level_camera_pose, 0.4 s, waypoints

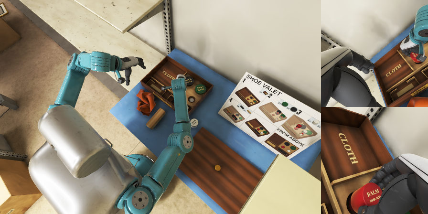R 20 922 545, 0 100 0, 22 0 97, 39, tips 16 19 124, 21 74 125, 4 74 125. L -195 661 472, 0 100 0, -62 0 -79, 96, tips 15 12 123, 21 -106 124, 4 -106 125. Base. Camera 987, -10 91 41, 99 11 0
R505731386500600500522500597039t500500500i500500500m500500500 L451665368500600500438500421096t500500500i500500500m500500500 B500500500

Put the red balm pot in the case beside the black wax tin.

R505733386499600500522501597025t501515497i500491498m500496499
